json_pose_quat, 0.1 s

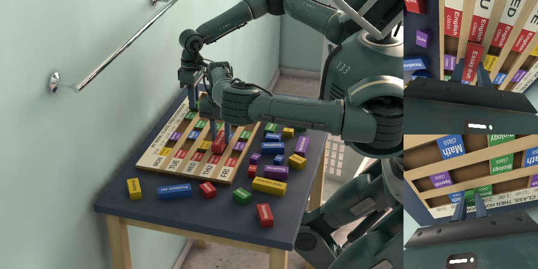R 534 -313 51, 0 1 -100, 22 98 1, 20. L 429 -100 50, 0 0 -100, 97 -22 0, 29. Base. Camera 289 1384 983, 11 -84 -52, -99 -11 -3
{"right": {"position": [0.534, -0.313, 0.051], "rotation": [0.002, -0.111, -0.994, -0.004], "gripper": 0.020}, "left": {"position": [0.429, -0.100, 0.050], "rotation": [0.000, 0.782, 0.623, -0.001], "gripper": 0.029}, "base": [0.000, 0.000, 0.000]}

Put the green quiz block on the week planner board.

{"right": {"position": [0.534, -0.314, 0.050], "gripper": 0.010}, "left": {"position": [0.429, -0.100, 0.047], "gripper": 0.017}}
